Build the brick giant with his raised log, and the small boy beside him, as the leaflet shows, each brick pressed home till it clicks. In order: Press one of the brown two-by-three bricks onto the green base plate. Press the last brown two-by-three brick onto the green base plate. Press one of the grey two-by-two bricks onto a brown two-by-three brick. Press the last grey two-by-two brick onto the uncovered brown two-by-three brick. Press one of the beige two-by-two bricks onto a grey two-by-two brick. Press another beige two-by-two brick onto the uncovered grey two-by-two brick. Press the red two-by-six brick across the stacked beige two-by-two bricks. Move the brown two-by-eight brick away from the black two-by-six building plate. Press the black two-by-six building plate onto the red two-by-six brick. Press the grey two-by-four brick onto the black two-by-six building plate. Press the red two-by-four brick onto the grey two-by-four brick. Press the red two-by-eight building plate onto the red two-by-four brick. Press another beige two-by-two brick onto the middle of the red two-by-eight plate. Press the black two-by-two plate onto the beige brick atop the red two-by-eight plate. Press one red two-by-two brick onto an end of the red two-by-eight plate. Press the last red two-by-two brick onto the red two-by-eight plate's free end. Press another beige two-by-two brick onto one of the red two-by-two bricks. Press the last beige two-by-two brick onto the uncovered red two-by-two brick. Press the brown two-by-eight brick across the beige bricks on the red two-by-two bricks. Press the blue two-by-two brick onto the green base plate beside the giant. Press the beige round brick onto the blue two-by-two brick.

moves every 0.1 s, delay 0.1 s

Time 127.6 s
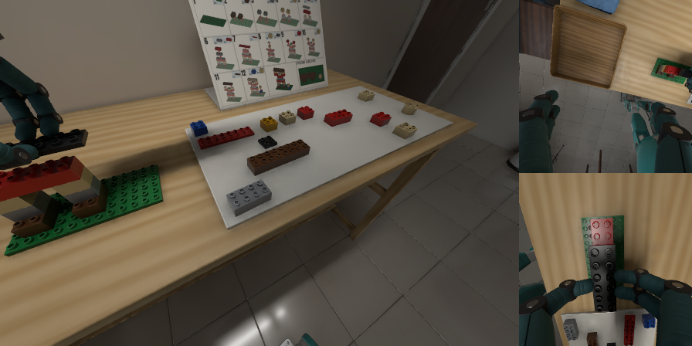C546 R434532291500600500454500589025t500477630i512519630m488519630e501455316 L370470232500600500578500563126t500575645i512426647m488426647e389433163 E461546

R490507495
R496506498
R499503500
hold
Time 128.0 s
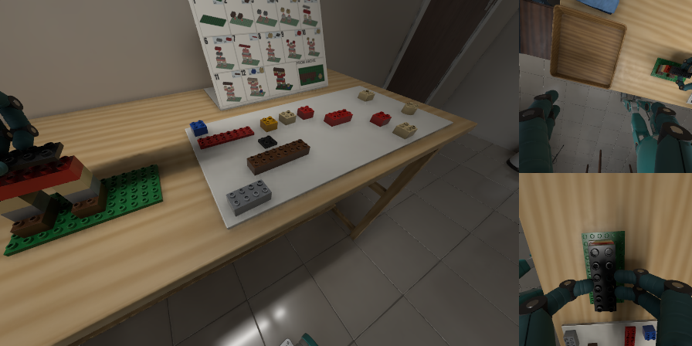C546 R428535288500600500454500589025t500477630i512519630m488519630e496458312 L370469232500600500578500563126t500575645i512426647m488426647e389433163 E461546

hold
R500501500
Rt500518488i500488495m500488495
hold
hold
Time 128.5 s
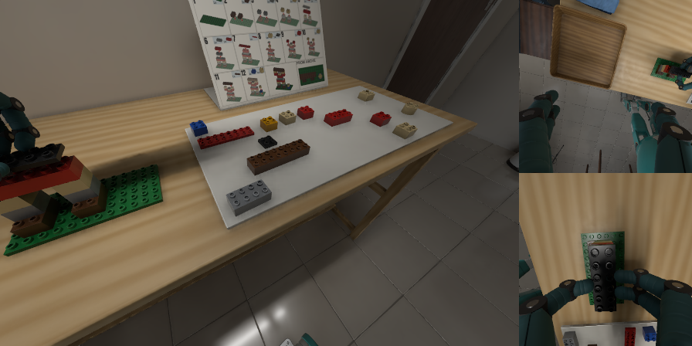C546 R428535288500600500454500589025t500477630i512519631m488519631e496458312 L370469232500600500578500563126t500575645i512426647m488426647e389433163 E461546

R501503500499500500500
R501505500
R500506500
R499505500
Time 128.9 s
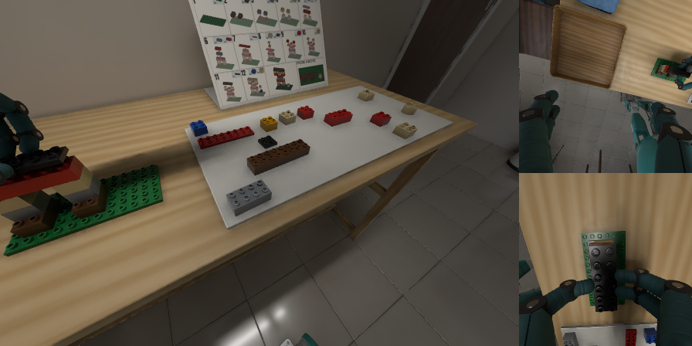C546 R428536288500600499454501589025t500478629i512520631m488520631e496459312 L370469232500600500578500563126t500575645i512426647m488426647e389433163 E461546

R500504500
hold
R500501500500500499500
Ri500486493m500486493
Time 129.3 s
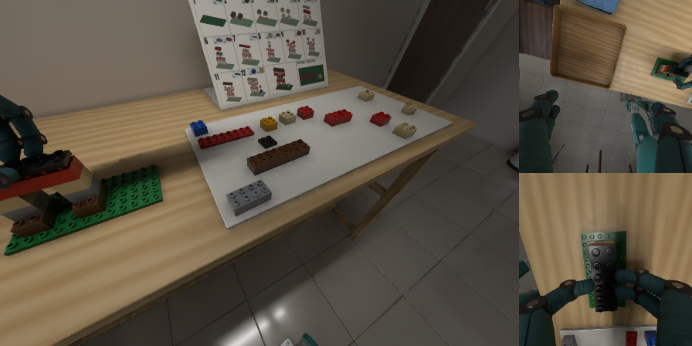C546 R428538288500600499454501589025t500478629i512520631m488520631e496460311 L370469232500600500578500563126t500575645i512426647m488426647e389433163 E461546

hold
hold
R501507500
R502513501
